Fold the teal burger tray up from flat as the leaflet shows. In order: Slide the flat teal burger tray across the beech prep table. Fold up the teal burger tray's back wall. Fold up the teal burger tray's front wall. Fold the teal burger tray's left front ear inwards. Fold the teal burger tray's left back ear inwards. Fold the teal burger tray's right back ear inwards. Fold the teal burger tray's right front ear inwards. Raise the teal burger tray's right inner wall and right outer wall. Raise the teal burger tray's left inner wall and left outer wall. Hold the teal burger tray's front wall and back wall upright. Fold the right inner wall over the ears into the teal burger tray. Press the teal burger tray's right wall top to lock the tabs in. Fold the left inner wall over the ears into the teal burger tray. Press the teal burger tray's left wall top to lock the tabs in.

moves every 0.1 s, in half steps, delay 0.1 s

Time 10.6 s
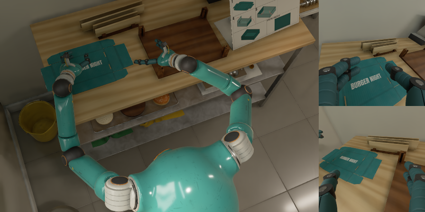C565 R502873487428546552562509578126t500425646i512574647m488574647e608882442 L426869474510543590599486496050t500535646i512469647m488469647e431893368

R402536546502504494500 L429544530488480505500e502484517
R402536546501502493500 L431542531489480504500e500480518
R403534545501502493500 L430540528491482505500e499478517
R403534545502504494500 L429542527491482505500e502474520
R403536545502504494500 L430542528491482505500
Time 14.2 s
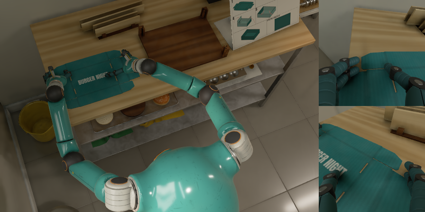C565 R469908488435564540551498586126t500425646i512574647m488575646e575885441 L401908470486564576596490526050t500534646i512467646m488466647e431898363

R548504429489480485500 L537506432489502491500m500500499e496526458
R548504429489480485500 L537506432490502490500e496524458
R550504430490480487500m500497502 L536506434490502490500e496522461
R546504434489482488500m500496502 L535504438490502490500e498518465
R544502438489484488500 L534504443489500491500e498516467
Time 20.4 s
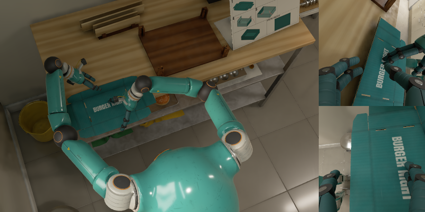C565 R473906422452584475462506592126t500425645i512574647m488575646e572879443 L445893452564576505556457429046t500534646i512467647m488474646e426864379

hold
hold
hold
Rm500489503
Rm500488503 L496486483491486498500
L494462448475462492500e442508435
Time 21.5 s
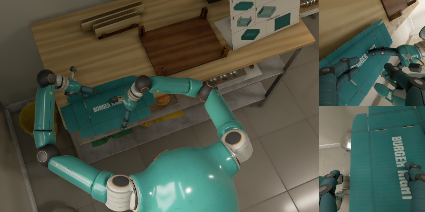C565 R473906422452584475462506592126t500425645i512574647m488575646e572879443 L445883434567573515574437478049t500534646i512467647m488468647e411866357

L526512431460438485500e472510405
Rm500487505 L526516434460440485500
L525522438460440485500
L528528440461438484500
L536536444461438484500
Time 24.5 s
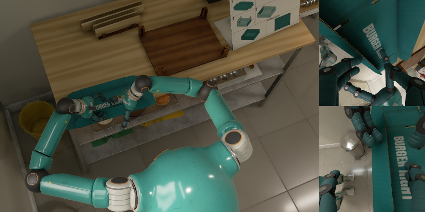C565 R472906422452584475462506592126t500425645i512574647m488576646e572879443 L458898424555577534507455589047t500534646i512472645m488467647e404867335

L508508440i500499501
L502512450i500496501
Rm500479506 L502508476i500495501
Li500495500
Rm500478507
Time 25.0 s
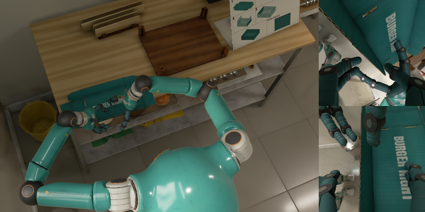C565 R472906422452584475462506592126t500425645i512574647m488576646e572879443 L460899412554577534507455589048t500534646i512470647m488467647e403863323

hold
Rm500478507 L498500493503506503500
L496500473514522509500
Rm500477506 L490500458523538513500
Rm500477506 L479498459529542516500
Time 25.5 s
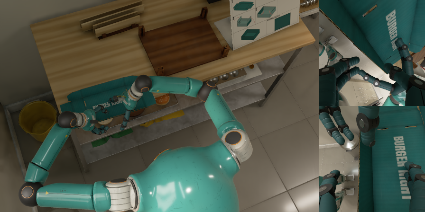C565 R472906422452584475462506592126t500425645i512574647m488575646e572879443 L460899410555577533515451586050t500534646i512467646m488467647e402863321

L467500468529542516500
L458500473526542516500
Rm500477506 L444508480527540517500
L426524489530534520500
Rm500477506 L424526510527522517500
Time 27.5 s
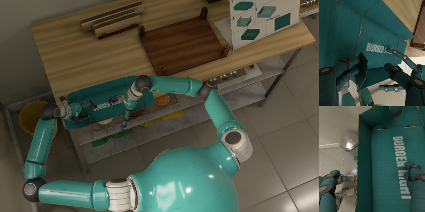C565 R472906423452584475462506592126t500425645i512574647m488574646e572879443 L442899420553577536563436543050t500534646i512467646m488467647e403868326

L445460564
Rm500477506 L450460583
L453472588
L457484597
L460494599
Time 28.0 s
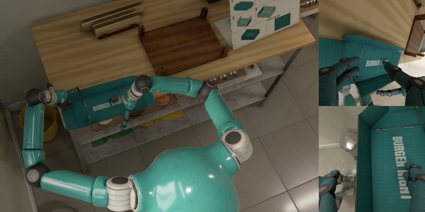C565 R472906422452584475462506592126t500425645i512574647m488573647e572879443 L426891435554576536563435543050t500534646i512467646m488467647e406866343

L467502587
Rm500478506 L475522568
L485566540
L496586505
L513548462500500500500
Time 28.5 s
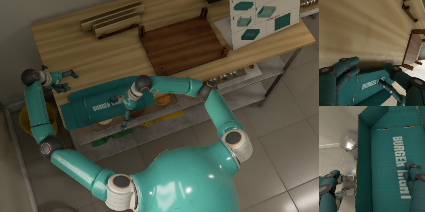C565 R472906422452584475462506592126t500425645i512574647m488573647e572879443 L419896455553577536563436543050t500534646i512467646m488467647e416863366

L527500432
Rm500479506 L540482432
L552482452500500500500
Rm500479506 L559486476
L561490496
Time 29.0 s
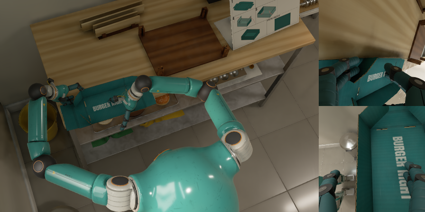C565 R472906422452584475462506592126t500425645i512574647m488574647e572879443 L428899441553577536564436543050t500534646i512467646m488467647e408869349

L553496508
L544498513
L527500512
hold
Rm500480506 L493502499
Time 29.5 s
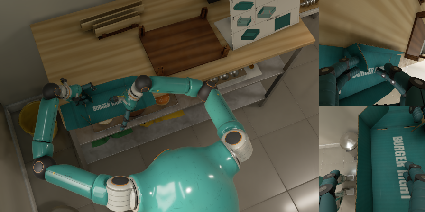C565 R472906422452584475462506592126t500425645i512574647m488573647e572879443 L440898442553577536564436543050t500534646i512466646m488467647e409870349

L476502491
R502504494 L455502486
R504476495m500480505 L432504485
R506450499 L435490488
R506434502m500505498 L464462491
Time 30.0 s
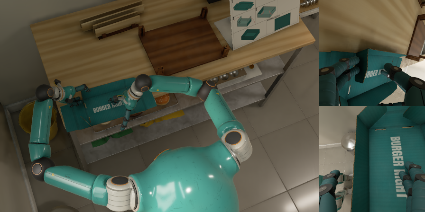C565 R473903422454585473462508592125t500425645i512574647m488560651e571878443 L431898440553577536563436543050t500534646i512467646m488467647e408869347

R504446501m500516496 L482442493
R502476501m500518495 L487440494
L490454497
L496480499
L500496500
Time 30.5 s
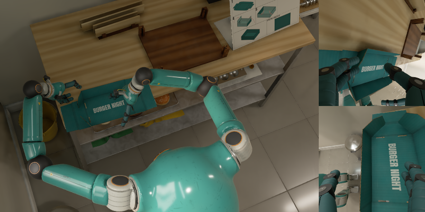C565 R474893422454584472462510592126t500425646i512574647m488572648e570872445 L425885438553577536564436543050t500534646i512467646m488467647e407862347

hold
hold
R502480533491516498500t500509500i500492500m500492500 L500502500
R503462565483530496500t500512500i500488500m500489500
R506456575480534496500t500512500i500489500m500490500
R506460572480536496500t500509499i500490499m500490499 L507498498503500497500
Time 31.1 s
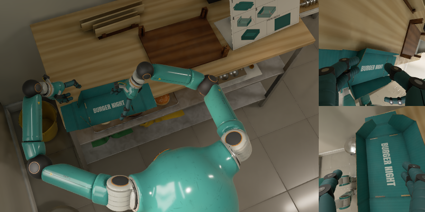C565 R474890427453584472470515594123t500429646i512569647m488569647e571869446 L425885438553577536564436543050t500534646i512467646m488467647e406862347

R505464569481536495500t500507499i500489499m500490499 L539480488511506483500
R505470563483536496500t500506500i500489500m500490500 L573468480520510470500
R507476560481536498500t500506500i500488500m500489500 L597484489515508476500
R508482556480536496500t500507500i500487500m500488500 L607510505
R509490552480536496500t500507500i500488500m500489500 L601536516
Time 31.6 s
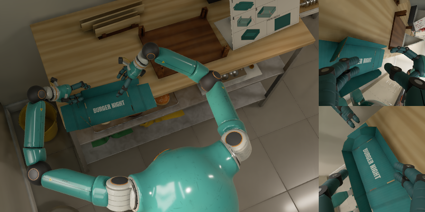C565 R475879447446580473506535593090t500444645i512550647m488552647e573864448 L439880435566564540555423533050t500534646i512467646m488467647e406867342

R509498549481536495500t500508500i500488500m500489500 L583560519
R510502544481536495500t500508500i500495500m500489500 L551584514
R510502542481536498500t500509500i500495500m500495500 L522596508501500498500
R510504542481536498500t500509500i500496500m500495500e507508501 L507584504
R508504540483536496500t500510500 L502556501
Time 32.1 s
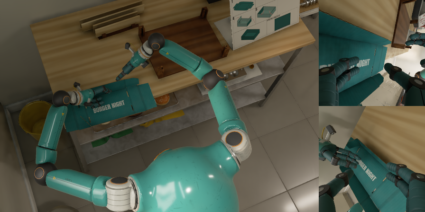C565 R478878461441578477538551577064t500455645i512537647m488536647e576863448 L458898439567563540554422533050t500534646i512467646m488467647e410878344

R509506539481534495500t500503500i500496500m500495500 L498528499
R512510536480534496500t500513498i500488498m500488498
R510514535480536496500t500502500i500498500m500498500 L500510500m500497500
R509516533481536495500t500513498i500493499m500493499 Li500496501m500496500
R510518529483536496500t500498501i500505501m500505501 Lm500495501
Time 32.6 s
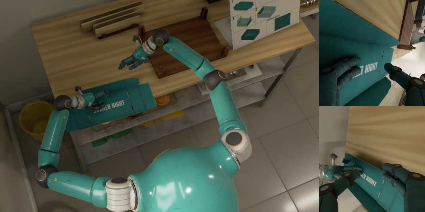C565 R481880471438576483562561549042t500468645i512528646m488528646e578864448 L458905439566563540554422532047t500534646i512470646m488471646e411881343

R511522527481536498500 Li500495501m500494501
R512528523480536496500 Li500494501m500493501
R510534519481534495500i500503500m500503500
R505538509490520497500 Li500494501m500492501
R499544502497506500500 Li500494500
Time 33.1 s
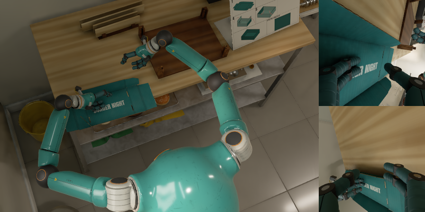C565 R483887478437577490575564514048t500467646i512532647m488532647e582867448 L458905439566563540554423532047t500534646i512469647m488470647e411881343

R494546498 Li500493500m500492500
R493546496 Lm500492500
R494546498 Lm500491500
R494542498 Li500493500
R497526497
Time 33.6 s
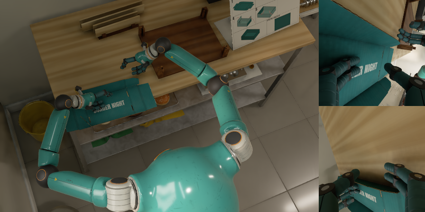C565 R482899478436576491576564511049t500466646i512533647m488533647e583873447 L458905439566563540554423532049t500534646i512468647m488469647e411881343

Lm500491500
hold
Li500493501
hold
R502502491 L498512499m500491501
R506500477500502500500 L498514499
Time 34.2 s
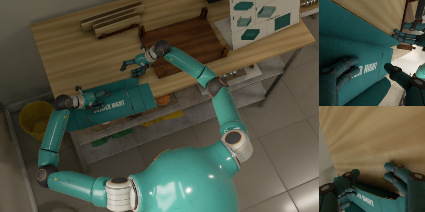C565 R482902477436576491576565511049t500466646i512533647m488533647e583875446 L458904439566563540554422532050t500534646i512467647m488468646e411881343

R516490443
R519478414e542518496 Lm500491500
R503476414
R479480434
R461486450 Li500494500
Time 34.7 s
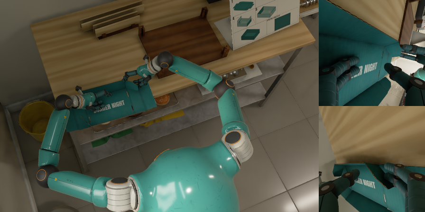C565 R485898459436576492576564510049t500466646i512533647m488533647e591879445 L458904439566563540555423532050t500534646i512467647m488468647e411881343

R452492463
R455498476 Lm500490501
R465500486
R481500495 L498514499
R494500501 Lm500490500
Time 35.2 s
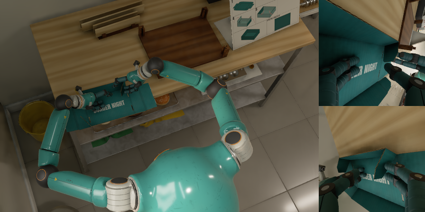C565 R475896451436577492576564510050t500466646i512534647m488533647e582878445 L458905439566563540554423532049t500534646i512467647m488468647e411881343

R512500507i500499500
R531502515
R552504528 Lm500489500
R564502529
R559484489 Li500493500
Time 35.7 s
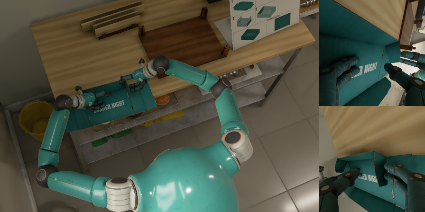C565 R483897455436577492576564510050t500466646i512533647m488533647e587878445 L458905439566563540554423532049t500534646i512467647m488468647e411881343

R544468440
R537464417
R536472413
R535484407
R536494403
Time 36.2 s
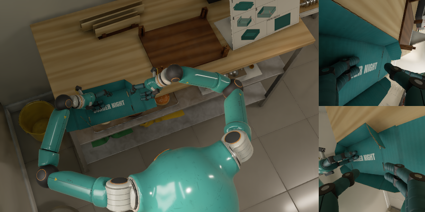C565 R495889437436576493576564510050t500466646i512533647m488533647e600877445 L458904439566563540554423532050t500534646i512467647m488467647e411881343

R531502415
R524512429497498500500 Li500493501
R514552457
R503584490 Lm500489501
R481554539
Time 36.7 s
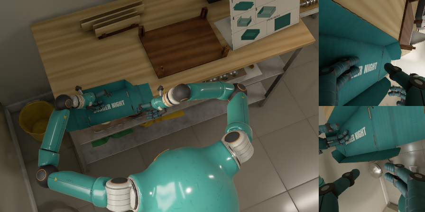C565 R503896419436576492576565510050t500466646i512533647m488533647e605882443 L458904439566563540554423532050t500534646i512467647m488467647e411881343

R461506576
R446482569 Li500494500
R442482543
R447488521
R451494509 Lm500489500
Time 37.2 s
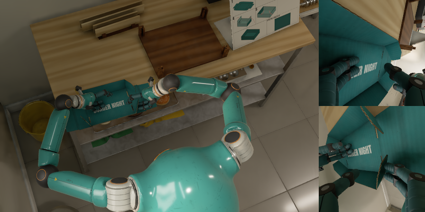C565 R492898432436576491576565510050t500466646i512533647m488533647e598882443 L458904439566563540554423532050t500534646i512467647m488467647e411881343

R456496500
R461496497
R477500497 Li500494500
R496502499
R516502506m500499500
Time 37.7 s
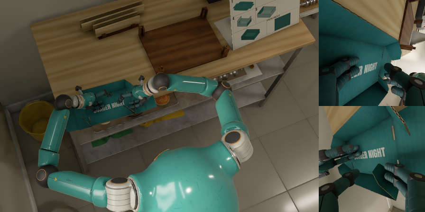C565 R482896432436576491576564510050t500466646i512533647m488534647e588881444 L458904439566563540554423532050t500534646i512467647m488467647e411881343

R536504509
R553506508
R556504505
R536504504
hold
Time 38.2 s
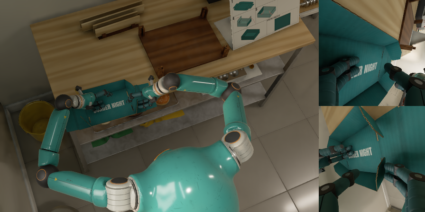C565 R493897434436576491576565510050t500466646i512533647m488533647e599882444 L458904439566563540554423532050t500534646i512467647m488467647e411881343

hold
hold
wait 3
R497502503 Li500494501
hold
hold
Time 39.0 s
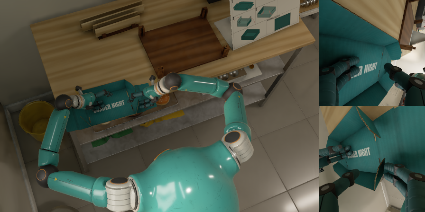C565 R494898434436576491576565510049t500466646i512533647m488533647e600882444 L458904439566563540554423532050t500534646i512467647m488467647e411881343

hold
R541504495500524500500e537512489
R583510491500548500500
R607512492500548500500
R607518500500536500500
R568550502500522497500
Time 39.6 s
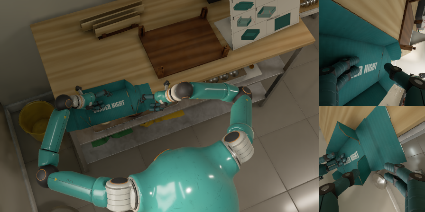C565 R505899433435576506576565493049t500466646i512533647m488533647e614884440 L458904439566563541554423532050t500534646i512467647m488467647e411881343

R523574501500510497500 Li500495500
R486556507
R467522515
R455502517500500500500 Lm500488500
R453492516
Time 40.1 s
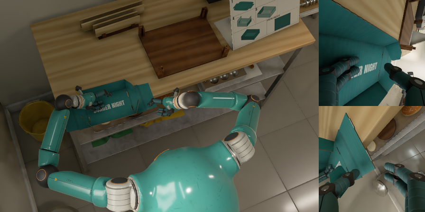C565 R515911435438577515575564482049t500466646i512533647m488533647e622890434 L458904439566563540554423532050t500534646i512467647m488467647e411881343

R467474509
R482456503
R483448499
R478446495
R468440492 Li500495500
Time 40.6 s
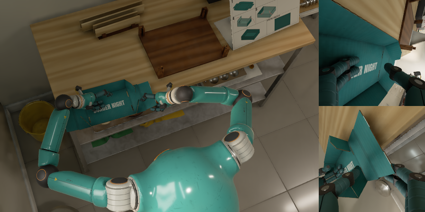C565 R507903437438577515574564482050t500466646i512533647m488533647e611887439 L458904439566563540554423532050t500534646i512467647m488467647e411881343

R459434487
R447440482
R437452479m500497499
R431468477
R430482478m500496499
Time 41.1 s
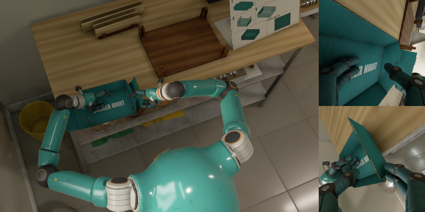C565 R495887432438577515575564482051t500466646i512533647m488535647e592879445 L458904439566563540554423532050t500534646i512467647m488467647e411881343

R430496478
R434510477m500495500
R440522479
R449526484m500496500
R469518490
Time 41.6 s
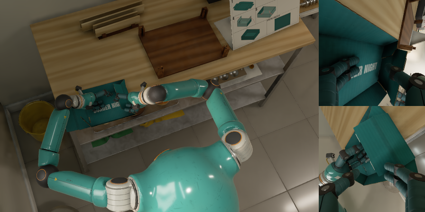C565 R477886426438577515575564482049t500466646i512533647m488533646e573877444 L458904439566563540554423532050t500534646i512467647m488467647e411881343

R491506498
R520490511
R542480519m500501500
R561480524m500503500
R571488527
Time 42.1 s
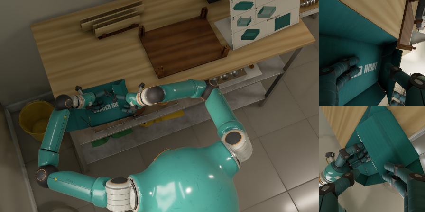C565 R478886426438577515575564482048t500466646i512533647m488529646e574877444 L458904439566563540554423532050t500534646i512467647m488467647e411881343

R581500528m500503501
R585504526499498502500m500503501 L497508497
R571472533499486504500m500501500 L491472495
R549438541499474507500 L484430492498498499500
R501444537501462514500 L479410488496482505500i500501500m500500501
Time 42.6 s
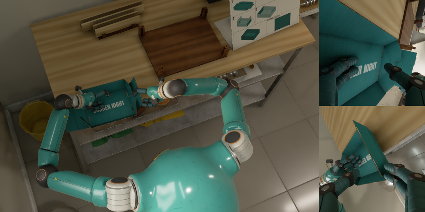C565 R499883434436576512574565485050t500466646i512533647m488533647e598877446 L458903439566564540554423533054t500534646i512464647m488461647e410880343

R453470532501456521500 L478422479490466512500i500503500m500508500
R421492523501460521500 L477438471486456514500i500504500m500510500
R406504516500470518500 L475450464486454514500e479438457
R399524503500484510500 L464472455490466510500
R400542493 L452492448492480506500
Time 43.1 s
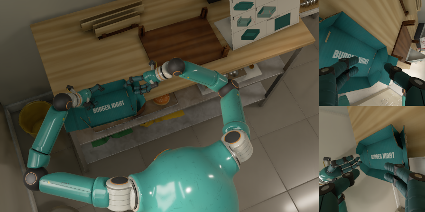C565 R486874441424564488563577510049t500466646i512533647m488533646e593878445 L451883433545574551548432555051t500534646i512466647m488465647e404863335

R411562486 L434506438496490502500
R431574487503500500500 L424512429
R459582490 L428516433
R484582494 L442516442e508446424
R496576499 L449524448e509464435
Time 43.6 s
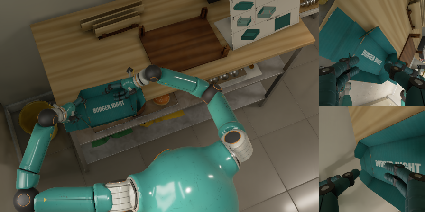C565 R465891438424563485562578512049t500466646i512533647m488533646e578885441 L434884416538576553544435562050t500534646i512466647m488466647e402852312

R500558500 L454538449499500502500e509516448
R500538500 L456554446
R501526498 L459578446
R501518498m500504501 L467580452
Ri500505501m500506501 L482554472
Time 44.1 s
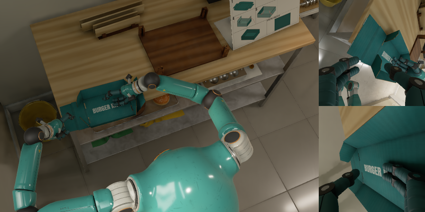C565 R465903438423563486561578512045t500466646i512529646m488528646e580891439 L422896401538576552545436562050t500534646i512466647m488466647e405855297

Ri500507501m500507502 L494518492
Ri500508501m500508501
Ri500508501m500509501 L499500502
Ri500509501m500510501 L499510502
R500512500i500510501 L499542502
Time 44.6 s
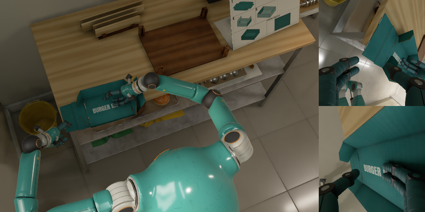C565 R465903438424563486562578512045t500466646i512529646m488529646e579891439 L419902397537577552545436562050t500534646i512466647m488466647e406859293

R500508500m500511501 L502566507
Ri500510500m500511501 L509548520
Ri500510500m500511501 L517516532
L524500540
L527490540
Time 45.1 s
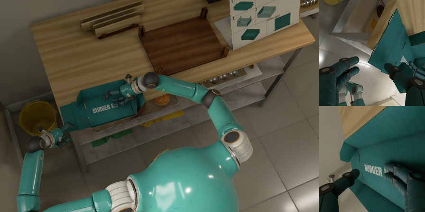C565 R464902438424563486562578512049t500466646i512533647m488532647e579891439 L421912401538577552545436562050t500534646i512466647m488467647e406864297

Rm500509500 L518470528
L510454513
L512446507
L521446507
L531440513
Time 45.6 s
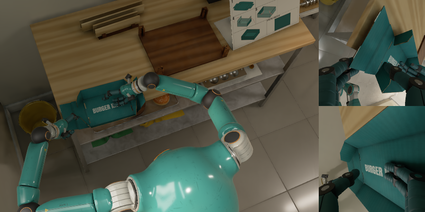C565 R464902438423563486562578512050t500466646i512533647m488533647e579891439 L426904407537577552545436562051t500534646i512466647m488466647e404860303

Ri500507500 L540434517m500502499
L553438520m500503499
L562452522m500504499
L566468526
Rm500509500 L568484527m500505499
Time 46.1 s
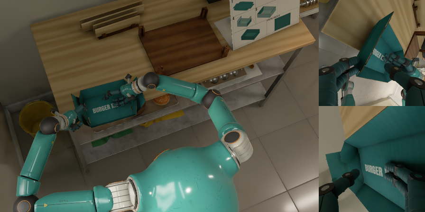C565 R464902438423563486562578512050t500466646i512533647m488533647e579891439 L438888412537577552545436563051t500534646i512466647m488465647e402853309

L568498527
Ri500506501 L565510525m500505499
L559520523
L549524519m500504500
Ri500506500 L527516512
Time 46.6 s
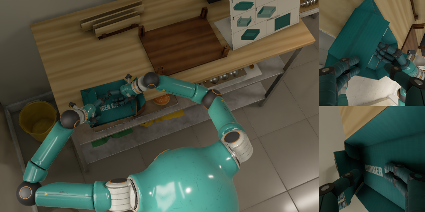C565 R464902438423563486562578512050t500466646i512533647m488533647e579891439 L456888418537577552545436563050t500534646i512466647m488468646e402859323

L503504503
L475490492m500500501
Ri500506500 L453478485m500499501
L438480478m500497501
Rm500508500 L426488473
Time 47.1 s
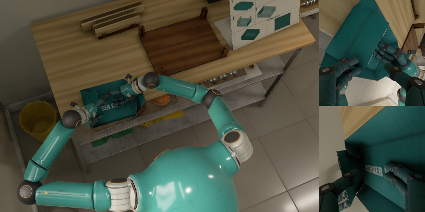C565 R464902438423563486562578512050t500466646i512533647m488533647e579891439 L456888418537577552545436563048t500534646i512466647m488471646e402858322

L419502467m500497501
L418504464502506501500m500498500e508476437
L431476467508526509500e506494461
L448452472513546516500
Ri500505500 L466458482513554519500
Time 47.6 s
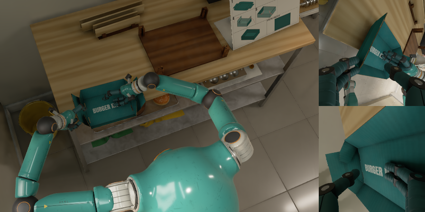C565 R464902438423563486562578512050t500466646i512534647m488534647e579890438 L434884409540576551551435556050t500534646i512466647m488467647e403850306

Ri500505500m500508500 L479470493516556518500
L496486507516556518500
L509496518515556520500
L515500526516556521500
Ri500505501 L519502534518556520500
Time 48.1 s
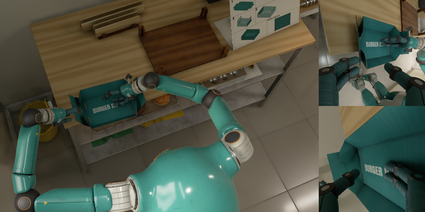C565 R464902438424563486562578512050t500466646i512533646m488533646e579890438 L430877408550577538580442512050t500534646i512466647m488467647e402856315

L522502536516554518500
Ri500504501 L522500536516554518500
L520500535516554518500
Rm500507500 L518504535516554518500
L516510534515554520500
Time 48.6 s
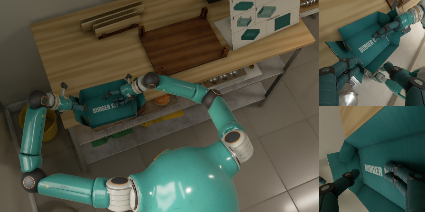C565 R464902438424563486562578512050t500466646i512533647m488533646e579890438 L436877417553581523581458460050t500534646i512466647m488467647e404861336

L516514534515556520500e516494562
Ri500504500m500508501 L518520535516556518500e513484550
L515524536516554518500e513478544
L515526536516554518500e516486544
L515526533516550516500
